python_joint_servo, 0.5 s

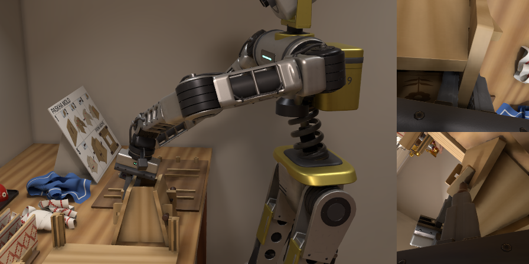R joints 30 39 -54 68 -40 51 20, 478 -118 838, 24 94 -26, -63 -6 -77, 0. L joints 82 10 -112 82 70 -58 -23, 486 -3 849, 26 -7 -96, 94 -23 27, 11. Torso joints 467. Base. Camera 523 1278 1388, -17 -95 -27, -98 17 0
right.servo_j([0.521, 0.672, -0.934, 1.180, -0.700, 0.893, 0.341])
right.gripper.move(0.000)
left.servo_j([1.430, 0.181, -1.961, 1.428, 1.213, -1.017, -0.395])
left.gripper.move(0.011)
torso.move(0.467)
base.move(0.000, 0.000, 0.000)

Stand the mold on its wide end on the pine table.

right.servo_j([0.533, 0.644, -0.947, 1.174, -0.713, 0.869, 0.351])
left.servo_j([1.427, 0.173, -1.961, 1.417, 1.218, -1.016, -0.405])
left.gripper.move(0.000)
